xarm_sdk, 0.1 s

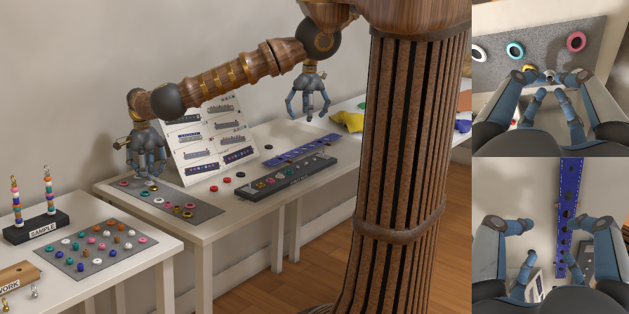R 494 -451 138, 0 0 -100, -62 79 0, 96, tips 0 -58 179, 58 0 178, 0 58 178, -58 0 178. L 734 262 49, -3 -10 -99, 86 51 -7, 30, tips 0 25 179, 25 0 179, 0 -25 179, -25 0 178. Base. Camera -726 1727 942, 55 -75 -38, -81 -59 1
right.set_servo_cartesian([494.4, -450.8, 138.5, 179.8, -0.1, -141.8])
right.set_gripper_position(419)
right.move_thumb(0.0, -57.8, 178.7)
right.move_index(58.1, 0.0, 178.5)
right.move_middle(0.1, 58.1, 178.5)
right.move_ring(-58.1, 0.0, 178.5)
left.set_servo_cartesian([734.1, 261.8, 48.6, -175.8, 4.1, 121.3])
left.set_gripper_position(132)
left.move_thumb(0.0, 25.2, 179.2)
left.move_index(24.8, -0.3, 178.9)
left.move_middle(0.4, -24.7, 179.0)
left.move_ring(-25.0, 0.1, 178.4)
base.move(0.0, 0.0, 0.0)

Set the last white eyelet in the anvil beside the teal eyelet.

right.set_servo_cartesian([494.4, -451.0, 138.5, 179.8, -0.1, -141.8])
right.set_gripper_position(417)
right.move_thumb(0.0, -57.4, 178.8)
right.move_middle(0.0, 58.2, 178.4)
right.move_ring(-58.2, 0.0, 178.4)
left.set_servo_cartesian([733.8, 261.5, 34.0, -175.8, 4.0, 121.3])
left.set_gripper_position(134)
left.move_thumb(0.0, 25.7, 179.0)
left.move_index(25.2, -0.3, 179.5)
left.move_middle(0.3, -24.8, 179.1)
left.move_ring(-25.7, 0.1, 178.6)
